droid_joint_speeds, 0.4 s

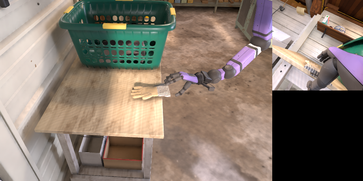R joints -65 -24 98 24 15 14, 263 316 615, 54 59 -61, 53 33 78, 78, tips 15 1 122, 21 96 121, 5 92 123, -12 94 120, -28 94 102. Torso joints 573. Base. Camera -14 1140 1283, 40 -67 -62, -86 -51 0

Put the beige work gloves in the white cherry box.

[0.40, 0.11, -0.41, -0.44, 0.65, -0.13, 0.24, 0.000, 0.009, 0.000, 0.000, 0.009, -0.002, -0.001, -0.015, 0.000, 0.000, -0.012, 0.000, -0.001, -0.007, 0.002, 0.000, 0.000, 0.000, 0.000]
